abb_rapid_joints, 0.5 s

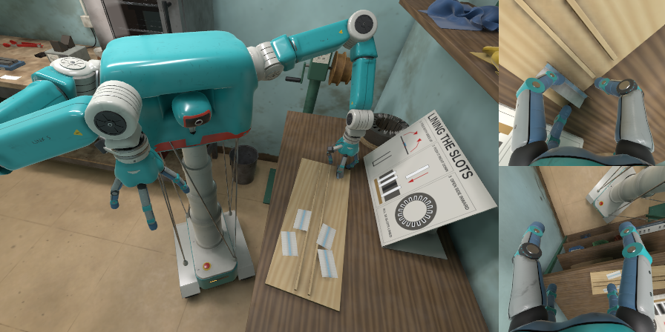R joints 84 43 -54 107 97 -107 -8, 402 -125 1184, 0 0 -100, 0 100 0, 126, tips 0 -73 123, 72 0 123, 0 72 123, -72 0 123. L joints -35 110 -11 116 -88 41 -109, 222 546 931, -2 -1 -100, -59 -80 2, 53, tips 0 33 123, 41 0 123, 0 -33 123, -98 0 106. Torso joints 558. Base. Camera 767 -35 1605, -66 24 -71, 31 95 3
T_ROB_R: MoveAbsJ [83.7,42.9,-53.5,106.7,97.2,-107.1,-8.3], vmax, fine, tool0;
T_ROB_R: g_MoveTo 126.1;
T_ROB_R: Set_thumb [0.0,-72.6,123.2];
T_ROB_R: Set_index [72.4,0.0,123.3];
T_ROB_R: Set_middle [0.0,72.4,123.3];
T_ROB_R: Set_ring [-72.4,0.0,123.3];
T_ROB_L: MoveAbsJ [-34.7,110.3,-11.5,115.8,-88.1,40.6,-108.7], vmax, fine, tool0;
T_ROB_L: g_MoveTo 53.0;
T_ROB_L: Set_thumb [0.0,33.3,122.9];
T_ROB_L: Set_index [41.2,0.0,123.0];
T_ROB_L: Set_middle [0.0,-33.2,123.1];
T_ROB_L: Set_ring [-98.2,0.0,106.2];
Set_torso [558.0];
Set_base [0.0,0.0,0.0];

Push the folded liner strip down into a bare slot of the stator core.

T_ROB_R: MoveAbsJ [83.8,42.8,-53.5,106.7,97.2,-107.1,-8.2], vmax, fine, tool0;
T_ROB_R: Set_thumb [0.0,-72.5,123.2];
T_ROB_R: Set_index [72.3,0.0,123.3];
T_ROB_R: Set_middle [0.0,72.3,123.3];
T_ROB_R: Set_ring [-72.3,0.0,123.3];
T_ROB_L: MoveAbsJ [-15.0,94.1,-16.9,115.1,-102.1,71.2,-102.2], vmax, fine, tool0;
T_ROB_L: g_MoveTo 53.3;
T_ROB_L: Set_thumb [0.0,32.9,123.1];
T_ROB_L: Set_index [41.3,0.0,122.9];
T_ROB_L: Set_middle [0.0,-32.7,123.2];
T_ROB_L: Set_ring [-98.2,0.0,105.8];
Set_base [0.0,0.1,0.0];
